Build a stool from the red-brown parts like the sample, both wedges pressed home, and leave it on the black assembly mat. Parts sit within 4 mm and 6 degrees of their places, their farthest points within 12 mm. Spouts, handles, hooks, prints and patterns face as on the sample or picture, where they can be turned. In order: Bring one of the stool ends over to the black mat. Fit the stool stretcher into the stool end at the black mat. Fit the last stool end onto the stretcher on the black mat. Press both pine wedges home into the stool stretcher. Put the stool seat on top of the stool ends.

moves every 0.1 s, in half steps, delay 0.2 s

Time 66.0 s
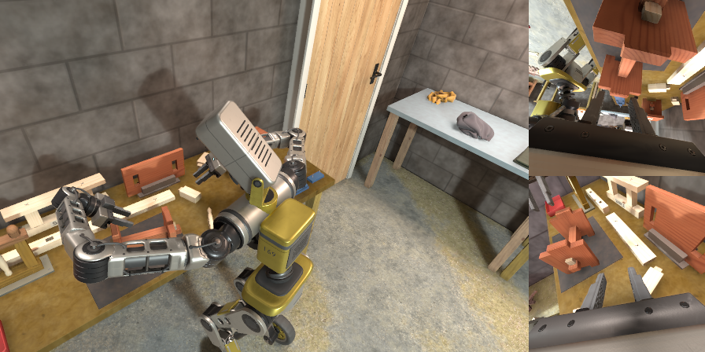C540 R449729520428564472466502594039e556700564 L404722447564569532456499590042e413677372

R513490561503504492500
R508494536
R503498514
hold
hold
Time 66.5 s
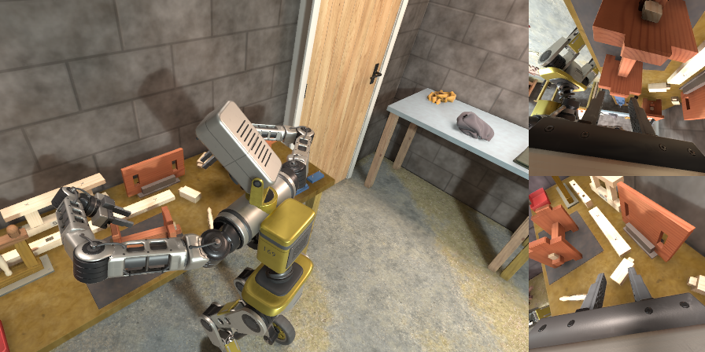C540 R453726537432569475468503595039e561698563 L404722447565569532456499590042e413677372

hold
hold
R497502499
hold
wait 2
B500500502
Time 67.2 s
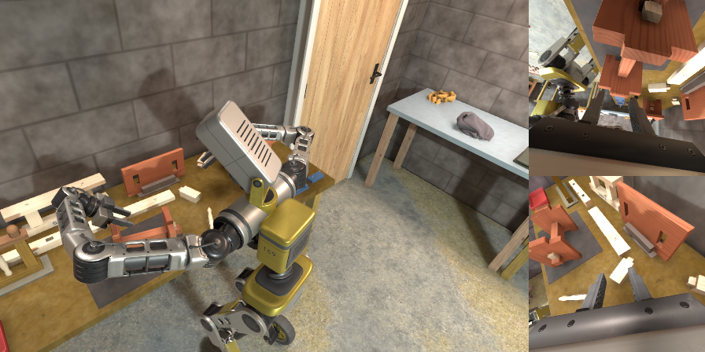C540 R453726537432569475468503595039e560698563 L404722447565569532456499590042e413677372

B499500509
B498500523
L499500498 B496500537
R499500498 B495500550
R499500498 L501500497 B494500560
R499500498 L501500497 B493499568
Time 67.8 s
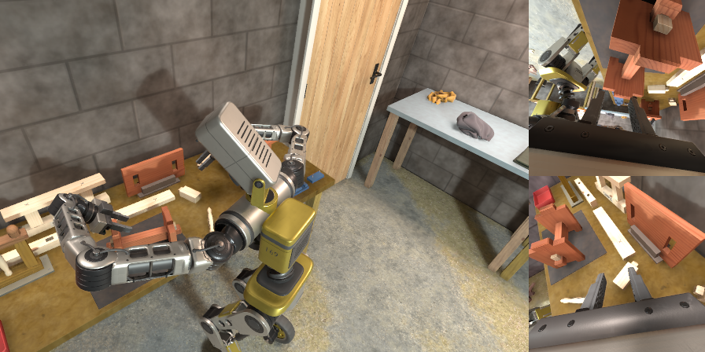C540 R446726530434569470461503592039e548698565 L405722437562569537449499586042e421677361

R499500498 B493499572
B493499574
B493500573
B493500568
B494500560
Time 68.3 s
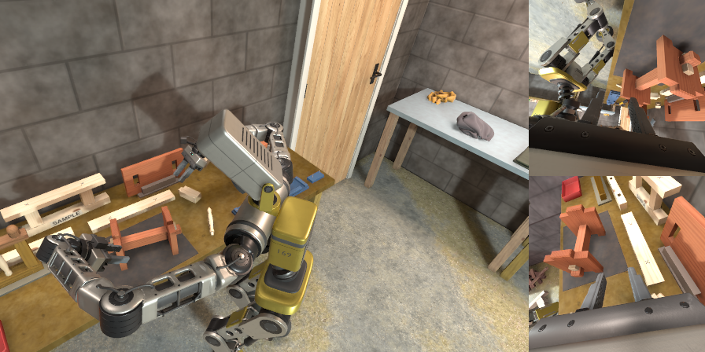C540 R429726508443569455440503580039e523698567 L412722408551569551430498572042e443677339

B495500551
B497500539
R501500502 B498500525
L499500503 B499499511
R501500504
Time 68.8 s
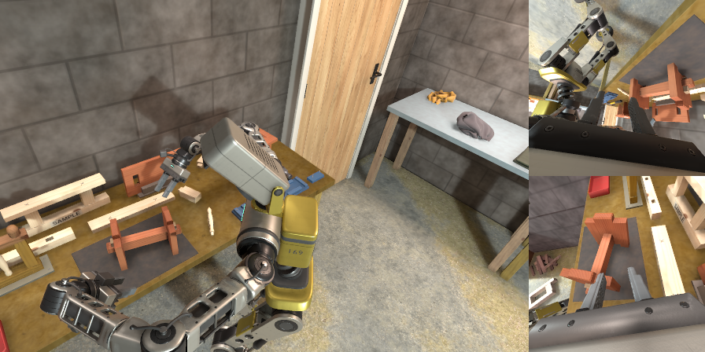C540 R419726484454569444424503565039e497698562 L424722382539569561416498555042e470677322

L499500503
hold
hold
hold
R491496525503502497500
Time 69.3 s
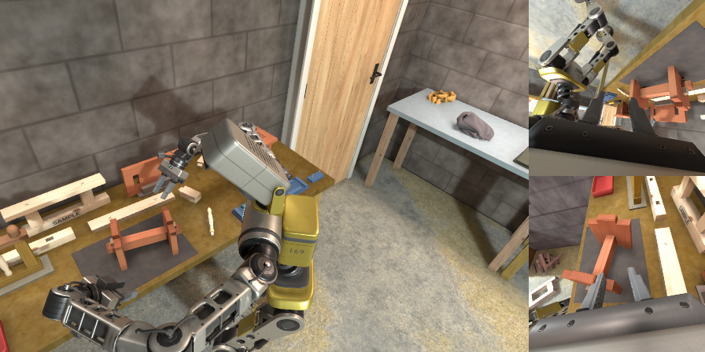C540 R419726483455569443424503564039e497698562 L424722382538569561416499554042e470677322

R480492553505504496500
R472488576507504495500
R467486586508506493500
R464488594510506492500
R465492596510506492500
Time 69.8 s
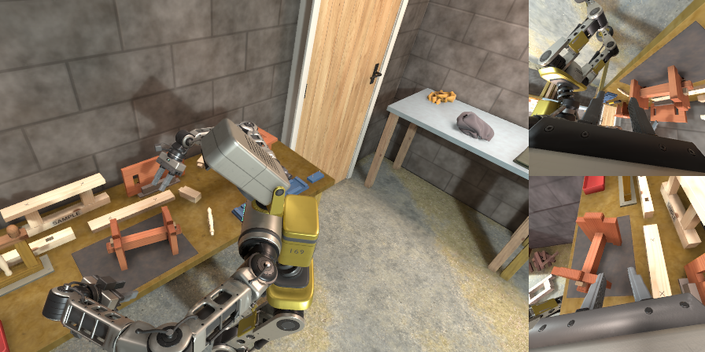C540 R413724498456573448426503567039e498697562 L424722382538569561416499554042e470677322

R465496596510506492500
R465498596510508492500
R463500596512508493500
R463502596512508493500
R465502591510506494500
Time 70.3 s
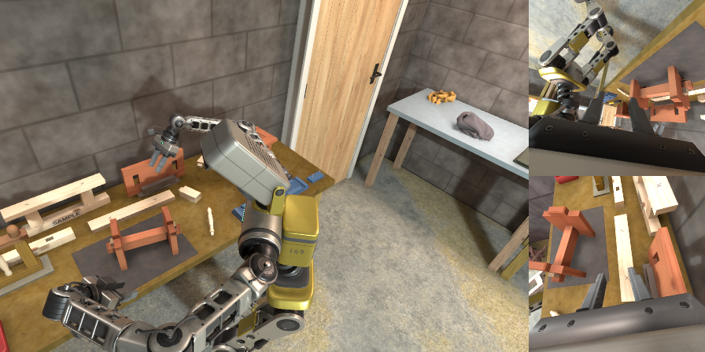C540 R404722521459580457430503571039e495696562 L424722382538569561416499554042e470677322

R467502586509506494500
R472502571509506494500e471486488
R481502550
R489500528504502499500
hold
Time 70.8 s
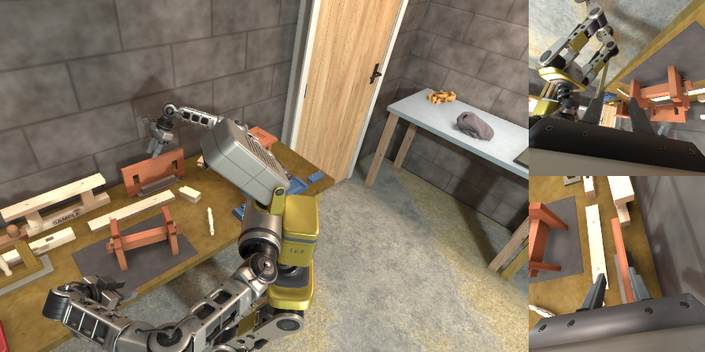C540 R396723544462586465434501575039e486694557 L424722382538569561416498554042e470677322

hold
hold
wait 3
R501498502
hold
hold
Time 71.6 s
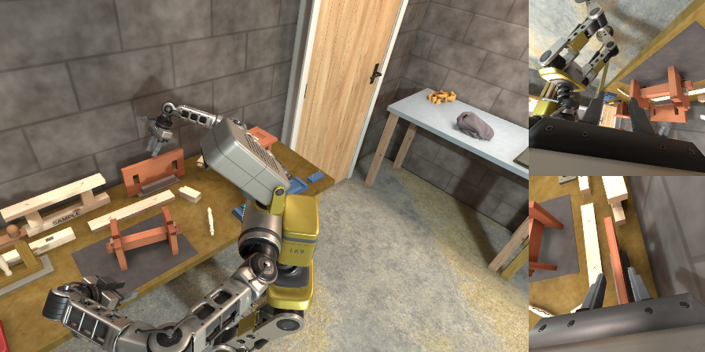C540 R395723546462586467434500575039e486693557 L424722382538569561416499554042e470677322

hold
R497524499500502500500
R495550498
R497562499
R499560498
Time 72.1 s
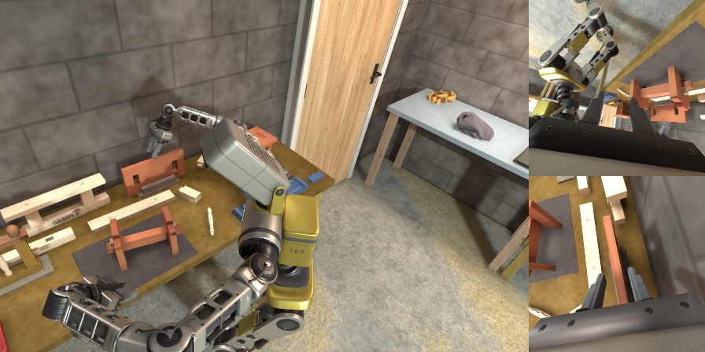C540 R395726546462586467435500576039e486694557 L424722381538569561416499554042e470677322

R500552500
R500544500
R500534500
R500524500
R500512500
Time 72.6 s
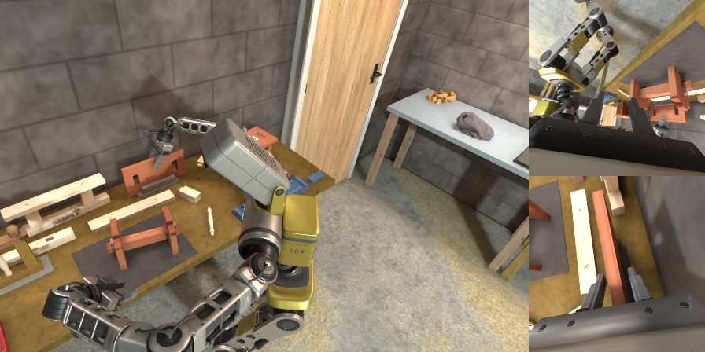C540 R395741545462586467435500576039e487700558 L424722382538569561416499554042e470677322

hold
R500500500
R500500500500500500461
hold
hold
hold
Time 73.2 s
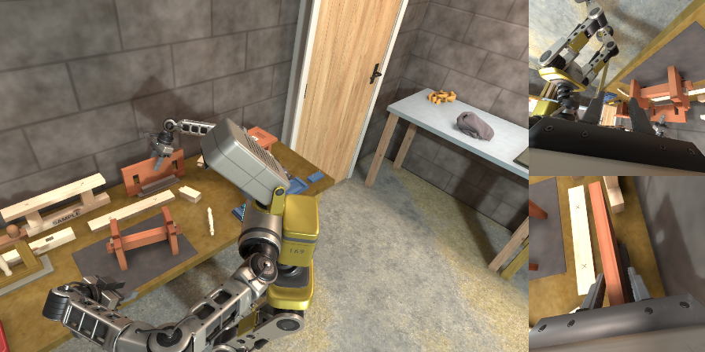C540 R394743545462586467435500576018e487700558 L424722382538569561416499554042e470677322

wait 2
R500468500
R499436498
R500404483494502500500
R504396466485504495500
R507402448475506491500
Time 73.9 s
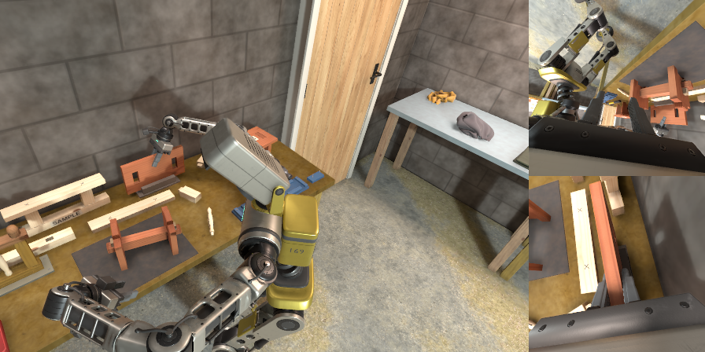C540 R395734545462586467435501576018e486697558 L424722382538569561416499554042e470677322

R506416433468508489500
R508428428464508486500
R507434426464508486500
R507442426464508486500
R509446424466508484500e488490492
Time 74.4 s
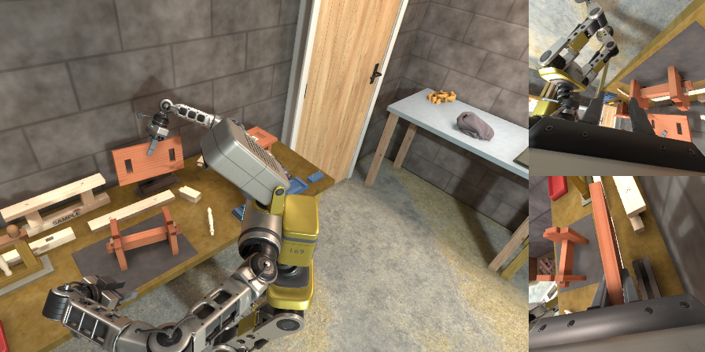C540 R396711529468579447442527576018e482692555 L424722382538569561416499554042e470677322

R510454421465506482500
R511460418466506484500
R509474415466504484500
R509486415467504481500
R510502416466504479500
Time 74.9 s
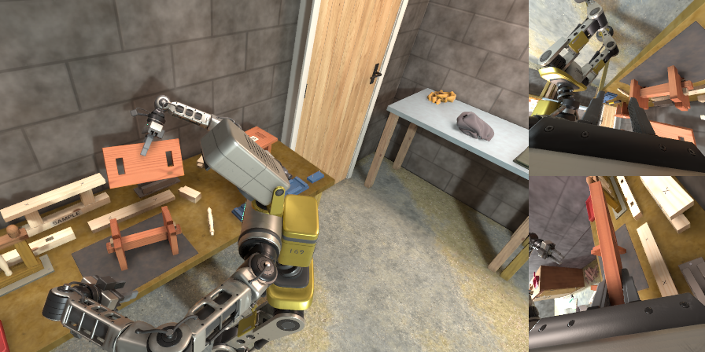C540 R398700510474564428452556568018e479692553 L424722382538569561416499554042e470677322

R510516421466504479500
R509530425466502479500
R507540431467500481500
R507548435468500478500
R508554439468500478500
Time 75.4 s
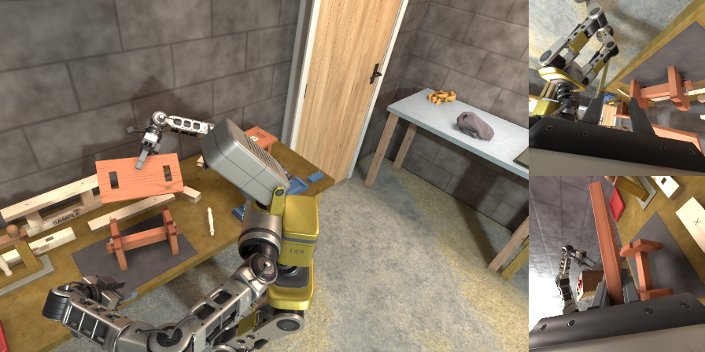C540 R401703486482541411469584545018e478702552 L424722382538569561416499554042e470677322

R509558441468498478500
R508560443468498478500
R507558446468498478500
R507556448470496478500e491552471
R507546457476496482500
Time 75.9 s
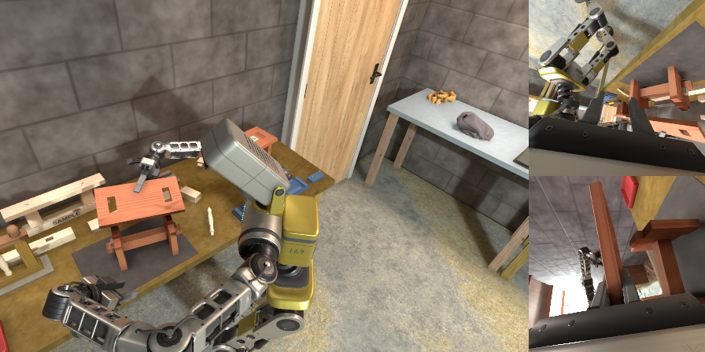C540 R403719469488516402488598517018e477717547 L424722382538569561416499554042e470677322

R505534468482498488500
R502516484491498493500
hold
hold
R502498499
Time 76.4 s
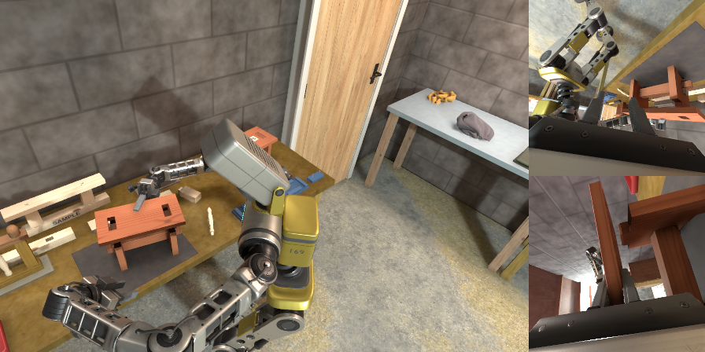C540 R404728461492501400500600501018e475724542 L424722382538569561416499554042e470677322

R502498499497500499500
hold
hold
hold
R503502501
R504508500496502500500
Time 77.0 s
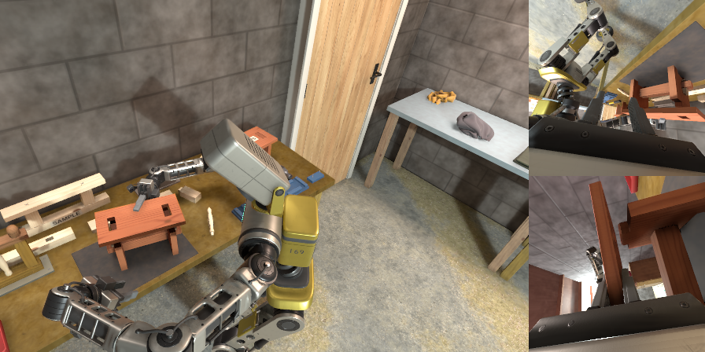C540 R404728461492501400500600501018e475725542 L424722382538569561416499554042e470677322

R504512500
R503514501
R500514500
R500514500
R500514500500500500500
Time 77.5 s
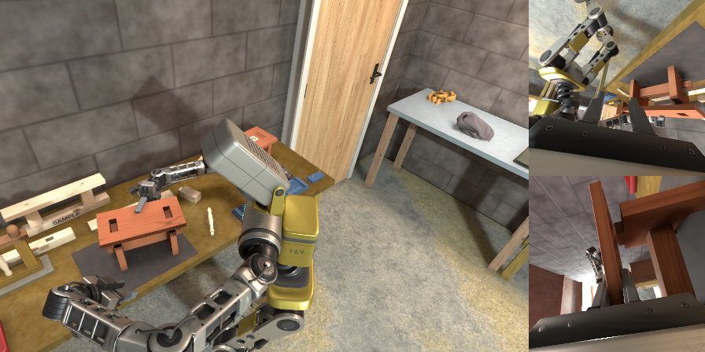C540 R405732461491499400500600499018e477727542 L424722382538569561416499554042e470677322

R500518500
R500524500505500502500
R500530500508500503500
hold
R501520502
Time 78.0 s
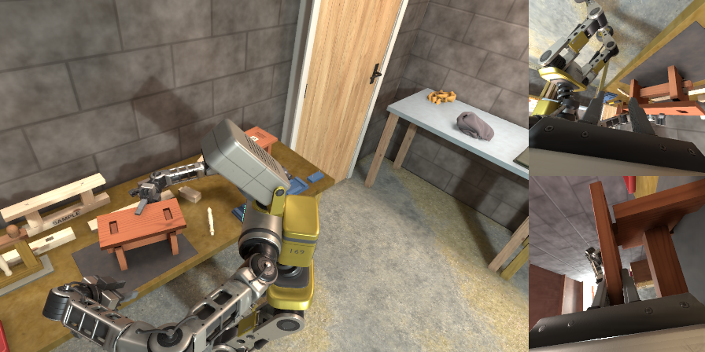C540 R404734461492499400500600499018e476728541 L424722381538569561416498554042e470677322

hold
R501512502505500502500
hold
R500504500500500500500
R500500500500500500518
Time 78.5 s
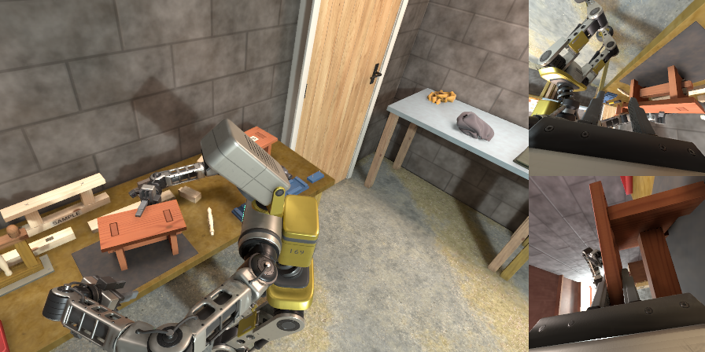C540 R405736461492500400500600500018e476728541 L424722381538569561416499554042e470678322

R500500500497500499500
hold
R500500500500500500500
R500500506
R497500529
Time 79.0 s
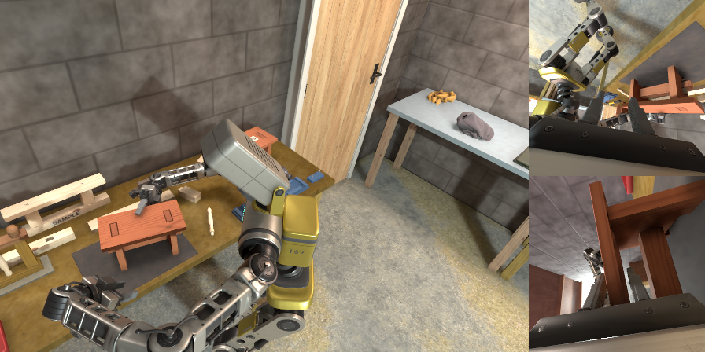C540 R404735461492499400500600499036e476728541 L424722382538569561416499554042e470678322

R490502558
R484500584
R483496599
R492482600
R502470592
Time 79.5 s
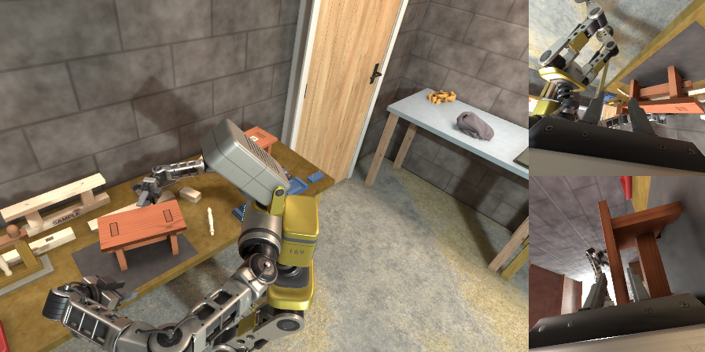C540 R402735478491499400500600499036e477726543 L424722382538569561416499554042e470677322

R507466572
R509470550
R506484526
hold
hold
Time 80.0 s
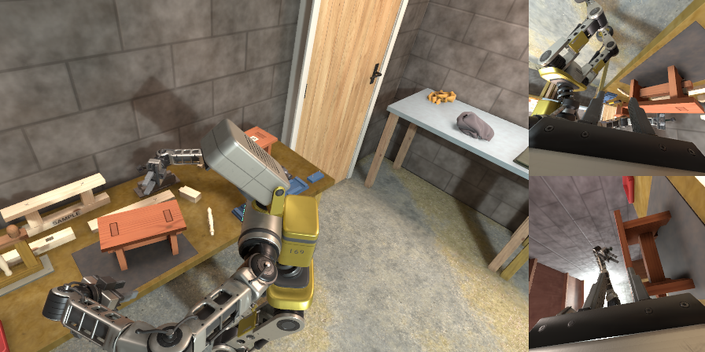C540 R403728495491500400500600500036e479721547 L424722382538569561416499554042e470677322

hold
hold
hold
hold
hold
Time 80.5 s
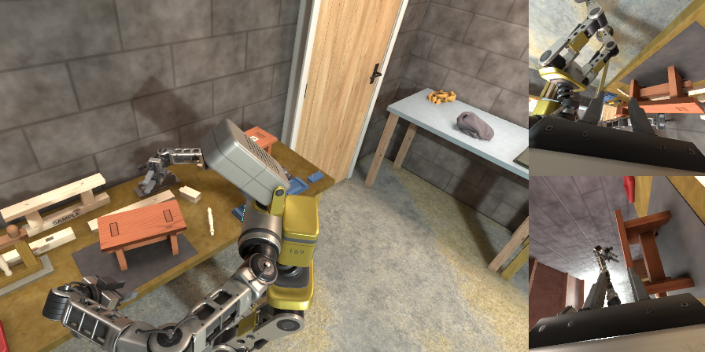C540 R403728495491499400500600499036e479721547 L424722382538569561416499554042e470677322

hold
hold
hold
hold
hold
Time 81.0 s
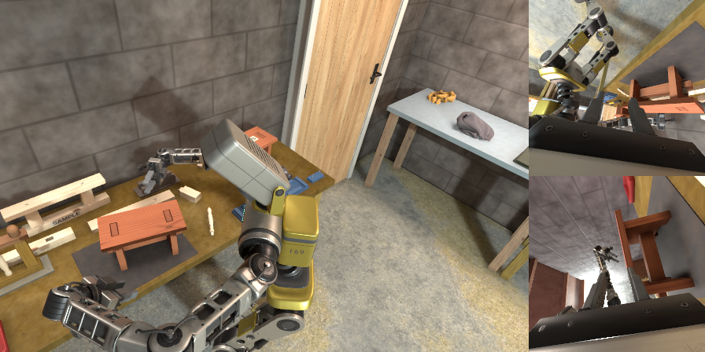C540 R403728495491499400500600499036e479721547 L424722382538569561416499554042e470677322

done
